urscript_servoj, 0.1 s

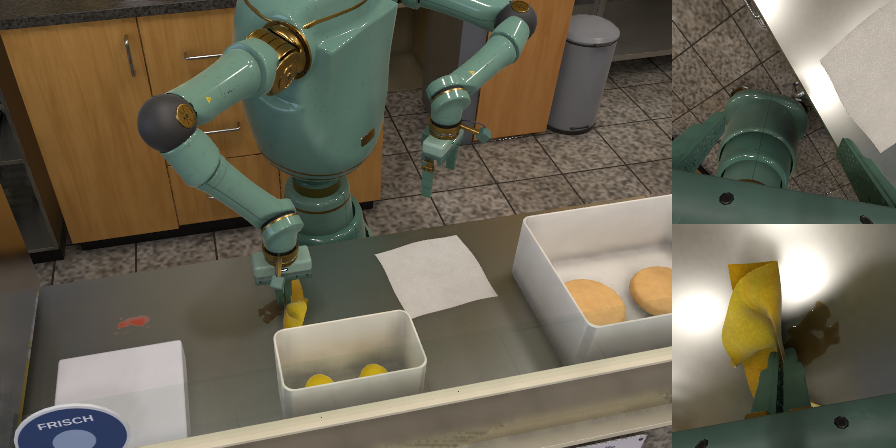R joints -10 104 -41 129 66 -44 110, 217 -436 14, 0 -1 -100, -71 -71 1, 2. L joints 90 9 -101 108 109 -97 130, 351 -24 113, 0 -1 -100, 1 -100 1, 110. Torso joints 336. Camera 849 -1203 1082, -41 63 -66, 84 54 -1
servoj([-0.1826, 1.8069, -0.7211, 2.2456, 1.1546, -0.7705, 1.9147]) # right
rq_move(249) # right
servoj([1.5684, 0.1562, -1.7588, 1.8798, 1.8991, -1.6849, 2.2674]) # left
rq_move(0) # left
set_torso([0.336])

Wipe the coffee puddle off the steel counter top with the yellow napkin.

servoj([-0.1726, 1.8030, -0.8068, 2.3293, 0.9828, -0.7831, 2.0770]) # right
servoj([1.5690, 0.1549, -1.7587, 1.8793, 1.8997, -1.6853, 2.2681]) # left
